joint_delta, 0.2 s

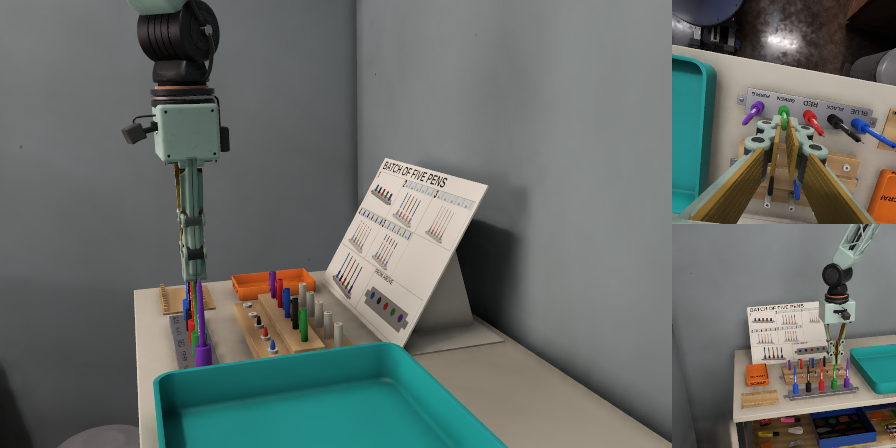R joints 45 36 113 0 31 42, 520 -498 959, 0 0 -100, 100 5 0, 8. Torso joints 152. Camera -449 -431 1223, 94 -28 -21, -29 -96 -1

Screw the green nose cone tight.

R500500500499500671501
